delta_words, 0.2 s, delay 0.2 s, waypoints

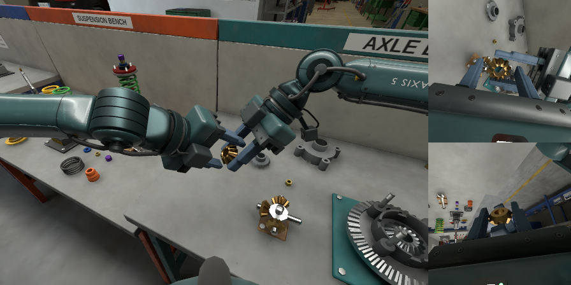R 35 269 279, -62 78 -11, 19 1 -98, 42. L 26 260 279, 68 63 37, 64 -76 12, 58. Base. Camera 474, 0 64 77, 100 0 0

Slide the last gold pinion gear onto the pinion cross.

R right 32 down 20 near 3 tipaway 1 cw 3 tipright 3 close 10 L left 21 up 12 near 8 tipaway 0 open 1 B500500500
